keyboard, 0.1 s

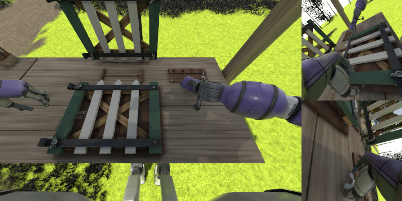R 223 483 358, 39 83 39, -71 0 71, 30, tips 15 16 124, 15 78 125, 6 44 65, -10 41 57. L -429 339 173, 0 100 0, -87 0 -50, 36, tips 15 -21 124, 24 -72 126, 6 -72 125, -10 -40 66. Base. Head 0 60. Camera 1329, 0 87 50, 100 0 0

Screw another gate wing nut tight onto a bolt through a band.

R> a1 r2 s3 k2 j2 x14
